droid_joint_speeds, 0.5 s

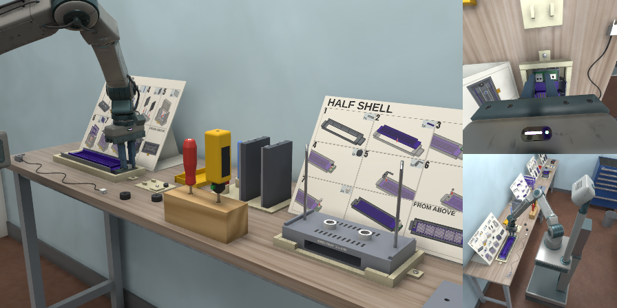R joints -126 -67 -127 113 -80 48 -45, 512 -104 40, 3 1 -100, -100 -4 -3, 19. Torso joints 589. Base. Camera -267 -1297 442, 69 67 -26, 70 -72 -1

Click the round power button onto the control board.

[0.01, 0.02, 0.02, 0.00, 0.03, 0.01, -0.02, 0.82, 0.001, 0.000, 0.000, 0.000]
